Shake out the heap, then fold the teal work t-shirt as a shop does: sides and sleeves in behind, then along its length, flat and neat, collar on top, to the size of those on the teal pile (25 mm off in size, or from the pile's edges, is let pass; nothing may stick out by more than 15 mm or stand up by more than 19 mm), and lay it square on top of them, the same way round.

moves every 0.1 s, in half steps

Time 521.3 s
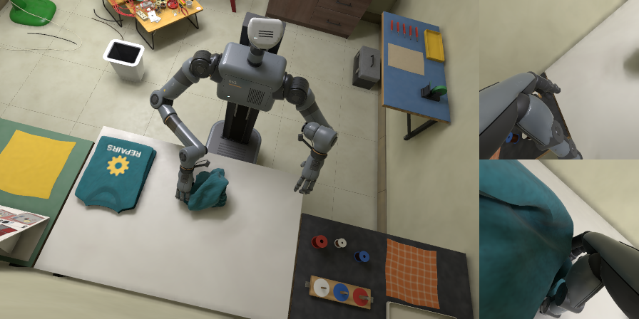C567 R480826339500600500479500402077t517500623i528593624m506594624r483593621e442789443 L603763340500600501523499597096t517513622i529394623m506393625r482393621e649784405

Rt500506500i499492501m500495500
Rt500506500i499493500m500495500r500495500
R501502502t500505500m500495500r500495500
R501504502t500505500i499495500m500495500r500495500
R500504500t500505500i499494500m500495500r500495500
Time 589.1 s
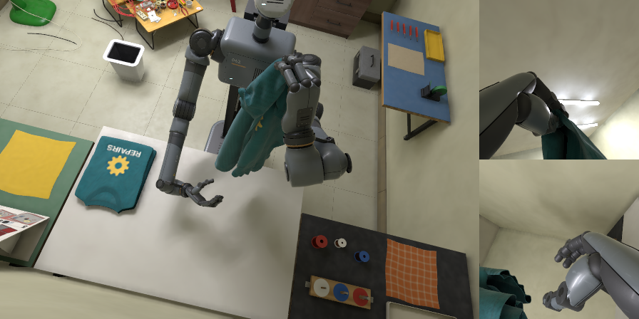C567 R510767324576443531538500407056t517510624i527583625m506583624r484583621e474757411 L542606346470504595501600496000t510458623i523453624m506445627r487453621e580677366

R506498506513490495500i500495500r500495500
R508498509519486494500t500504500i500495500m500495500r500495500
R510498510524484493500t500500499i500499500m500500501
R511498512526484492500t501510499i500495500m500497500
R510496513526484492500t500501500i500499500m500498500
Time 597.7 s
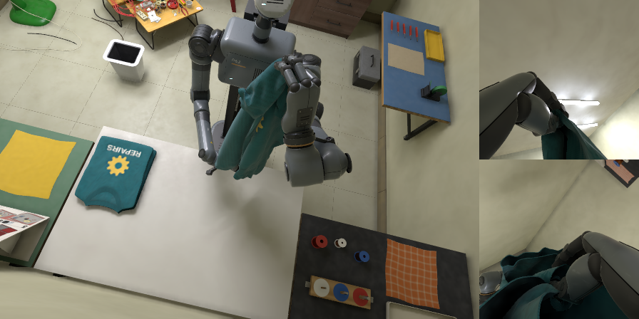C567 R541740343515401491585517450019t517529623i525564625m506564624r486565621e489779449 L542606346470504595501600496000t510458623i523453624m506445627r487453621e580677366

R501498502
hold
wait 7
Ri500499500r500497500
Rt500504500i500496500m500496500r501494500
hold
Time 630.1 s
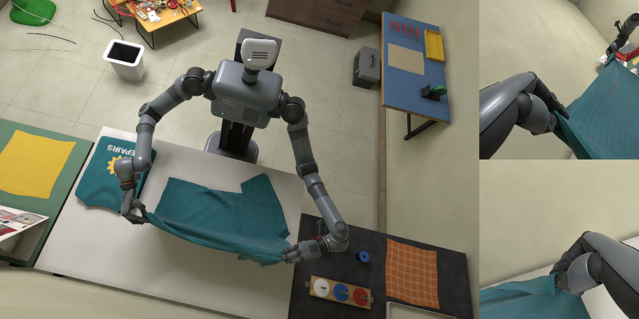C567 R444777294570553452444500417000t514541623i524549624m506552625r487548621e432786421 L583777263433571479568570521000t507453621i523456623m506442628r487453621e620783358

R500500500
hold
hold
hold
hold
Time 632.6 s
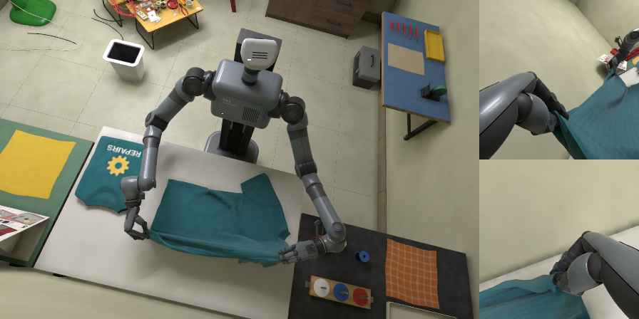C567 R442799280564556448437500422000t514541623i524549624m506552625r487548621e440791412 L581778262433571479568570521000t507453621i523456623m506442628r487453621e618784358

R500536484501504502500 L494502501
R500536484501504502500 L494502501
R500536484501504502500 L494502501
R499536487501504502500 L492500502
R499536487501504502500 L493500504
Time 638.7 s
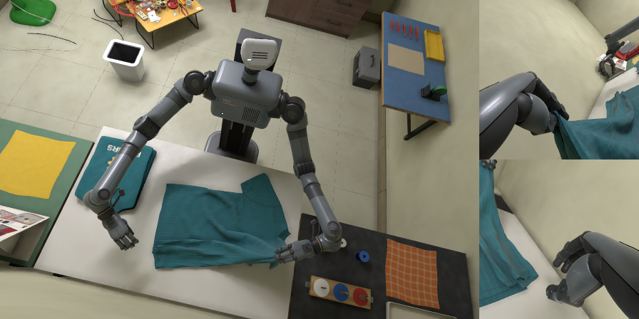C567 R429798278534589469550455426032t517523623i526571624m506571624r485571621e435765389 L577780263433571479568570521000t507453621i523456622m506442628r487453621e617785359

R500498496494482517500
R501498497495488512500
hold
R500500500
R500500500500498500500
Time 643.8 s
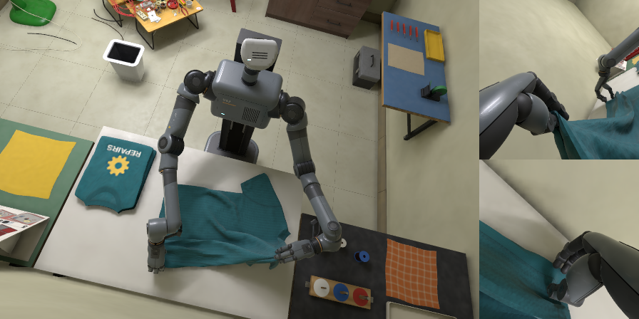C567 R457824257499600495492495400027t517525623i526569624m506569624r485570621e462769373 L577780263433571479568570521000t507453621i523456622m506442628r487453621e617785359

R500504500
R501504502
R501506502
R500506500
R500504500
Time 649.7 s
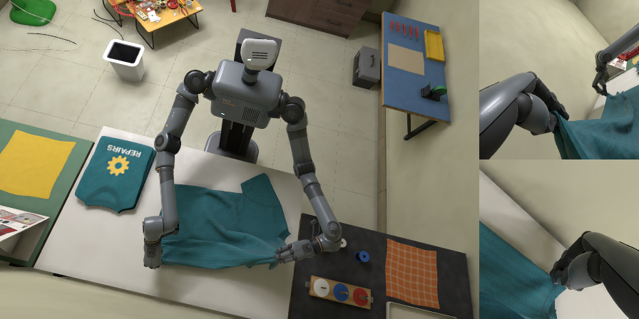C567 R455816257499600495492495400000t515545623i524549624m506552627r487548621e458768374 L577780263433571479568570521000t507453621i523456622m506442628r487453621e617785359

hold
hold
hold
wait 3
R494488506497498499500
R489476513496498500500 L503498501
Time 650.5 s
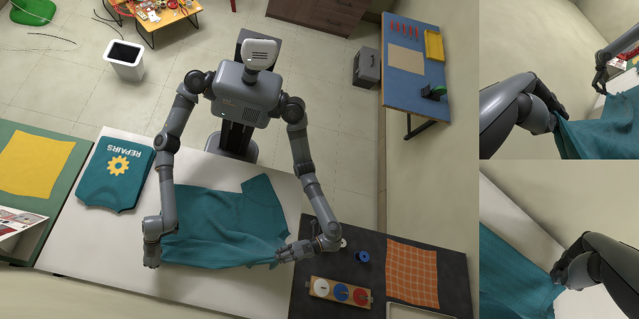C567 R454814258499600494493494400000t515545623i524549624m506552627r487548621e457768375 L578780263433571479568570521000t507453621i523456622m506442628r487453621e617785359

R484466521494498501500 L505496501
R483460526493496500500 L505496501
R483456531490494499500 L505496501
R483456531491494501500 L505494501
R485456530491496501500 L505492501
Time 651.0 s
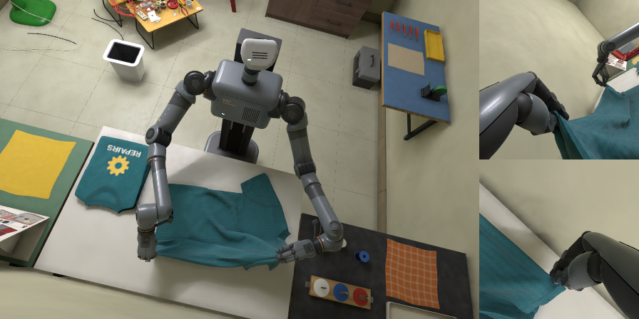C567 R450803265499599486497486401000t515545623i524549624m506552627r487548621e446773384 L579779263433571479568570521000t507453621i523456622m506442628r487453621e618785359

R486456529493496500500 L505492501
R489456529493496500500 L506492503
R492458530490496499500 L506490503
R492460530490496499500 L505490504
R492458530491494501500 L505490504
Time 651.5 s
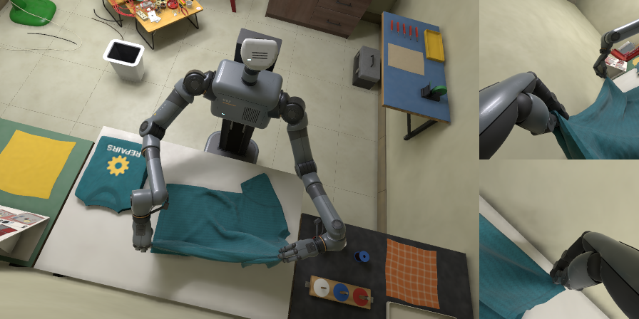C567 R447792272500597477500477403000t515545623i524549624m506552627r487548621e438775393 L580776264433571479568570521000t507453621i523456622m506442628r487453621e619784359

R497458532493494500500e473496529 L506490506
R500458532493494500500 L506490506
R502458531493494500500 L507486508
R500460532493494500500 L508482509499502503500
R503460533493492500500 L508480514
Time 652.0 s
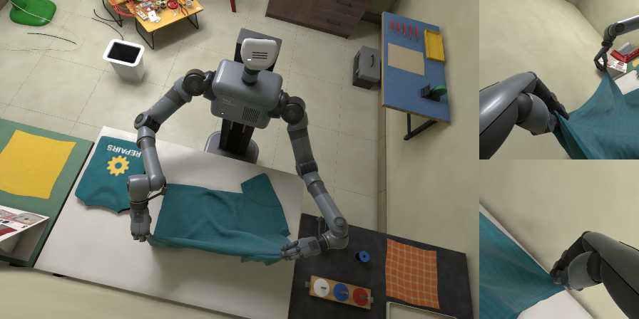C567 R447780281502595470506470405000t515545623i524550624m506552627r487548621e432774401 L582773266432571480567571520000t507453621i523456622m506442628r487453621e620784359

R503458533492492498500 L509476516499500503500
R502460536494492497500 L508474518
R502460536495494499500 L509474520499502503500
R503460537493494500500 L510472522
R505460536493492500500 L508470523
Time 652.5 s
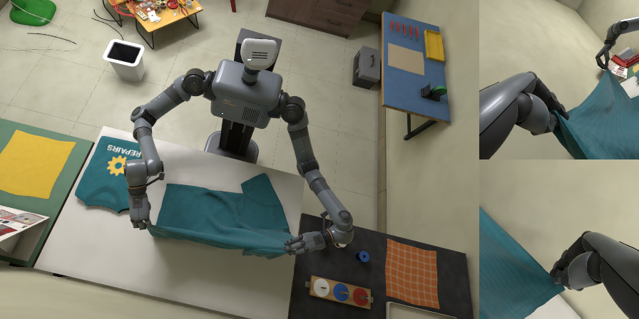C567 R448769290505593463511463408000t515545623i524550624m506552627r487548621e427774409 L584766270430569480566572520000t507453621i523456622m506442628r487453621e622785361

R505462536493492500500 L508468526
R506462538493492500500 L509468527499502503500
R506462538493492500500 L510468526
R506462538494494497500 L509468527499502503500
R506462538494494497500 L509470527
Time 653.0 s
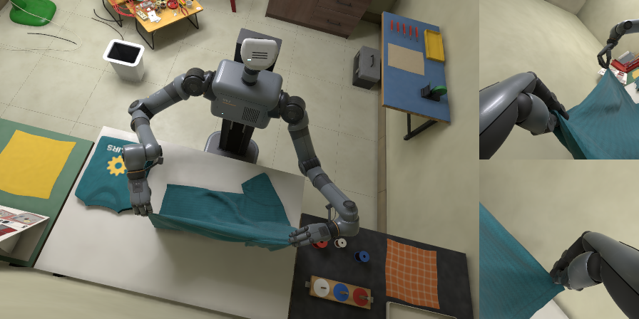C567 R449758300509590457517456412000t515545623i524550624m506552627r487548621e424773416 L587757278429568480565574519000t507453621i523456622m506442628r487453621e625786364

R506464538493492500500 L507470528
R506466538493492500500t508541476 L508470530499502503500
R507466540492492498500 L508472530
R507466540494492497500 L508470530499502503500
R507466540495490499500 L507470533500502504500
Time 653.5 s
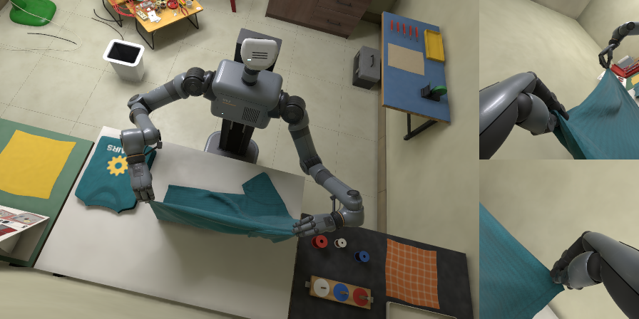C567 R451748311514587452523450417000t515545623i524550624m506552627r487548621e422773423 L589749286428566480564575517000t507453621i523456622m506442628r487453621e627787366

R507466540495490499500 L508470537500502504500
R508468542494490497500 L508468537499504503500
R508468542494490497500 L509468539499504503500
R508468542494490497500 L510470541499504503500
R509470543494492497500 L510470541499502503500
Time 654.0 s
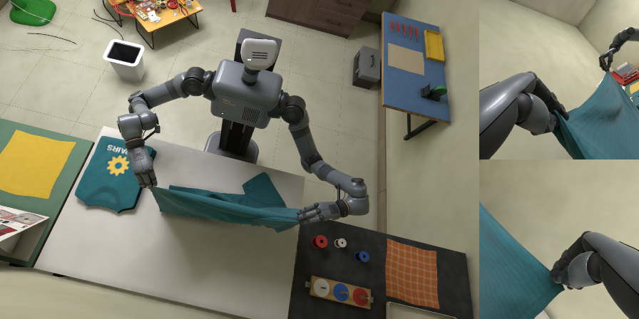C567 R454739322520583448529444422000t515546623i524550624m506552627r487548621e422774429 L591741296425564482562577515000t507453621i523456622m506442628r487453621e629787369

R509470543492492498500 L509468539499502503500
R509470543492490498500 L509470539499502503500
R508470542494490497500 L510472541500504504500
R508472542495490499500 L509472539500504504500
R509472543496490498500 L510472538499504503500
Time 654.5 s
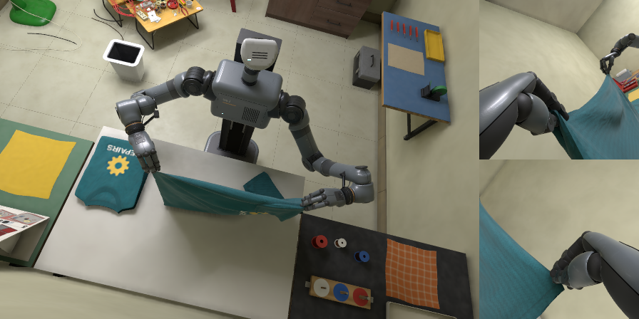C567 R456731334527578444534438429000t515546623i524550624m506552627r487548621e423777433 L593732307423562483560579514000t507453621i523456622m506442628r487453621e631788371

R509472543495488496500 L509474539499504503500
R509474543494488497500 L509476539499504503500
R507474544495490496500 L509476539500504504500
R507474544495490496500 L509476539500504504500
R510474545495488496500 L509478539499504503500
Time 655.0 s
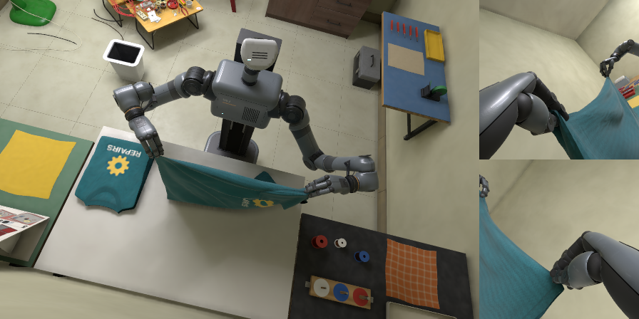C567 R459724344534575443538434436000t515546623i524550624m506553627r487548621e425780434 L596726316421559485558580512000t507453621i523457622m506442628r487453621e633788373

R509476543496488498500 L510478538499504503500
R506482534496492498500 L508482530499502503500
R504488523497494499500 L505488520499502503500
R503494512 L502494511
hold
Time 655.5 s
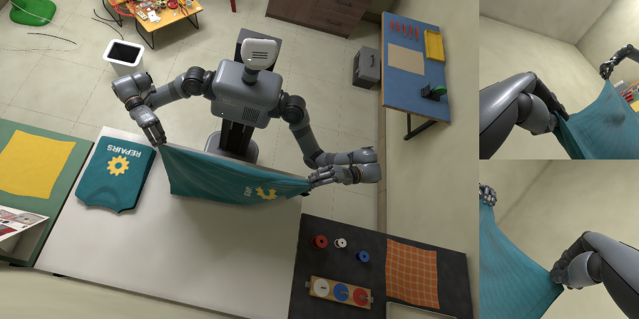C567 R461719354540572443542431441000t515546623i524550624m506553627r487548621e426781433 L598721324419557486557582510000t507453621i523457622m506442628r487453621e633788374

hold
hold
hold
hold
hold
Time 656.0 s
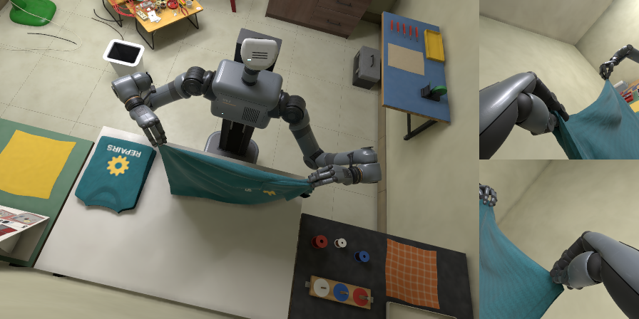C567 R461719354540572444542431441000t515546623i524550624m506553627r487548621e426781433 L597721324419557487557582510000t507453620i523457622m506442628r487453621e633788374

Lt515466480
hold
hold
hold
hold
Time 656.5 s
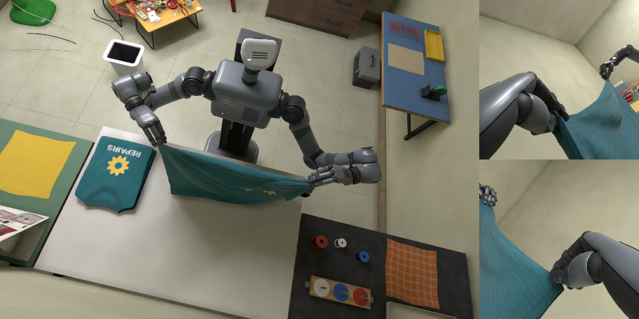C567 R461719354540572443542431441000t515546623i524550624m506553627r487548621e426781433 L597721324419557487557582510000t507453620i523457622m506442628r487453621e633788374

hold
hold
hold
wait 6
R498494504499498498500 L501496502
R498490508499496498500 L502492503
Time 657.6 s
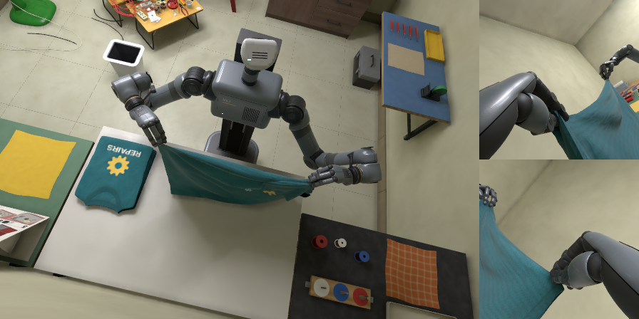C567 R461719354541572444542430442000t515546623i524550624m506553627r487548621e426781433 L598721325419557487557582510000t507453620i523457622m506442628r487453621e634788374

R497484511500494500500 L504488507500502500500
R498482513500494500500 L505486509
R496482514499494498500 L504484507499502503500
R496480514497494499500 L504484507499502503500
R496480514497492499500 L506484506
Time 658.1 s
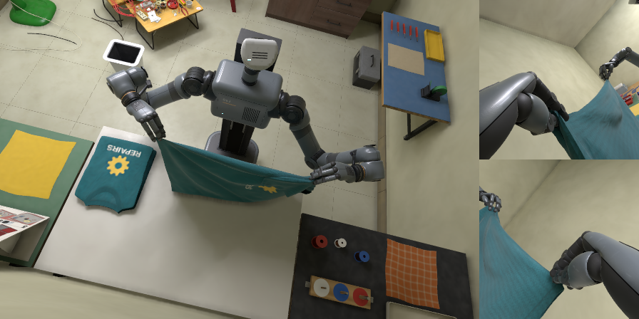C567 R460715357544571445544430444000t515546623i524550624m506553627r487548621e424779430 L598718326418556488556583509000t507453620i523457622m506442628r487453621e634786372

R496482514500492500500 L506486506500504500500
R497486511 L503488505
R499488505499498498500 L502492503
R499494503499498498500 L502496503
L501498502
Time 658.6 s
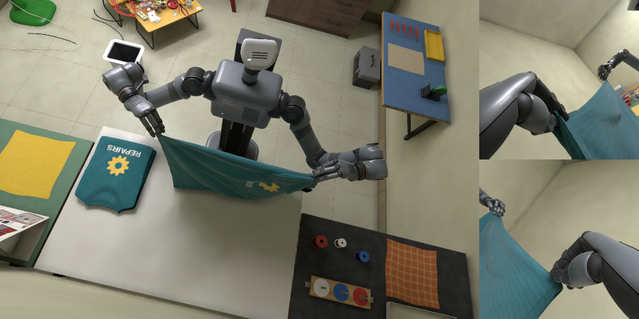C567 R460711360547570447546429447000t514548623i524551625m506553628r487548621e423777428 L599715327418556489556583507000t507453620i523457622m506442628r487453621e635784371

hold
hold
hold
hold
hold
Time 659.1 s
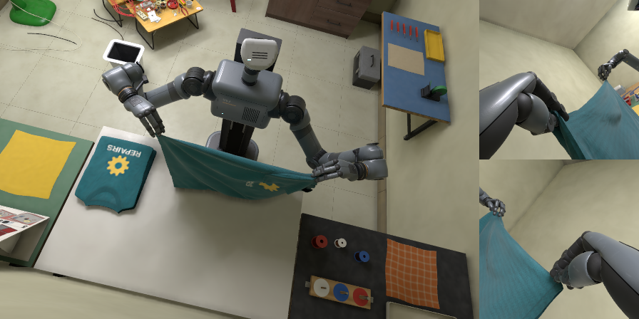C567 R460711360547570447546429447000t514548623i524551625m506553628r487548621e424777428 L599715327418556489556583507000t507453620i523457622m506442628r487453621e635784371

hold
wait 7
R498508497501502502500 L499506494
R497518490501504502500 L497514488
R496526481503506501500 L496522481500498500500
R496532477504506502500 L496528477499496498500
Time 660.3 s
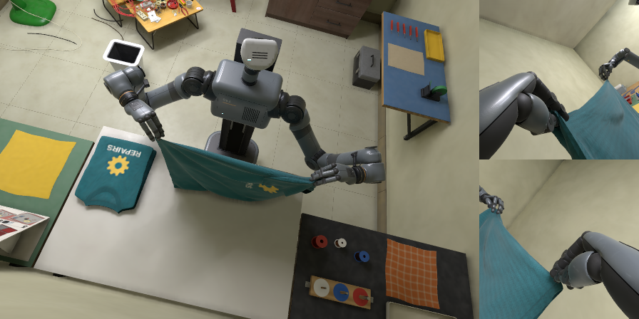C567 R459715357545572446545430445000t514548623i524551625m506553628r487548621e424779430 L599719324418557488556583508000t507453620i523457622m506442628r487453621e634786372

R495534475504508502500 L495530475
R492534474502508503500 L494528473501498497500
R494532473502508503500 L494528473501496497500
R494532473504508502500 L494530473501496497500
R494532473504508502500 L495528475
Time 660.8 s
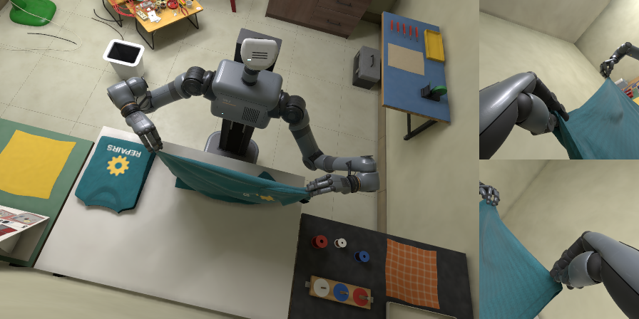C567 R457725349539574446543433439000t514548623i524551625m506554628r487548621e426782433 L597727317420558487558581510000t507453620i523457622m506442629r487453621e632788373

R496530472504508502500 L494528473501498497500
R495528471505508504500 L494528473501496497500
R493530472505510504500 L496528472
R493530472504510502500 L496526472499498498500
R495528471505510501500 L493526472500498496500
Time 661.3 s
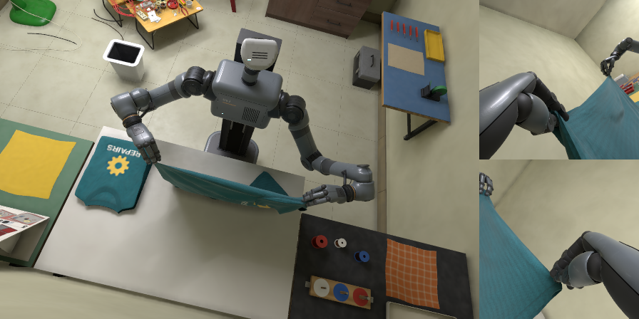C567 R455733341532578446539437433000t514548623i524551625m506554628r487548621e427783435 L595735309421560485559580511000t507453620i523457622m506442629r487453621e630790373

R494526469506510503500t509537477 L493526472501496497500
R494528469505510504500 L495528471501496497500
R495528468504510502500 L494528473
R493528467504508502500 L494526473499498498500
R493526467504508502500 L495526471501496497500
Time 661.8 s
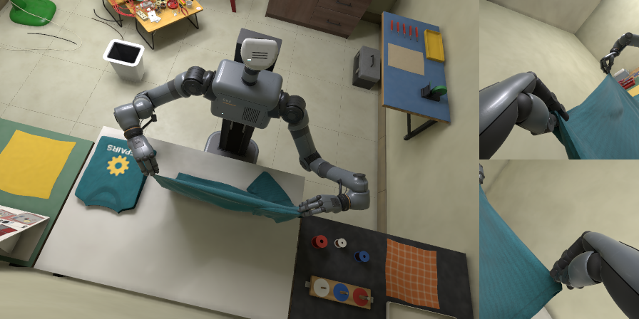C567 R453741332526581448535442427000t514548623i524550625m506554628r487548621e426782435 L593743301423562484561579513000t507453620i523457622m506442629r487453621e629791372

R493526467504510502500 L495526471
R493526467504510502500 L493526472501498497500
R494526469506510503500 L495526471
R495526468506510503500 L495526471499496498500
R494526466504508502500 L494526469
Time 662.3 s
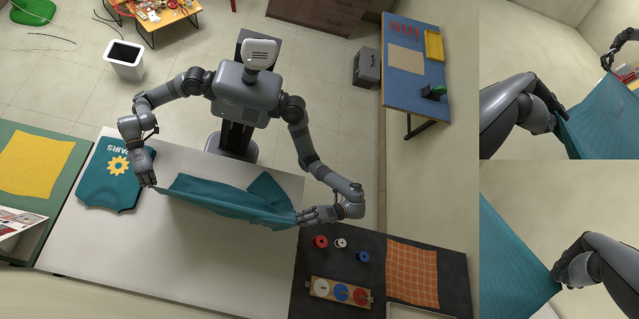C567 R451749323519584450530447421000t514548623i524550625m506554628r487548621e425780433 L592751293425563482562577514000t507453620i523457622m506442629r487453621e627791371

R493526467504508502500 L493524472501496497500
R493526467505508501500 L493524472
R493526467505508501500 L495524471501498497500
R493526467505508501500 L494526469500498496500
R493528467506508503500 L494524469500496496500
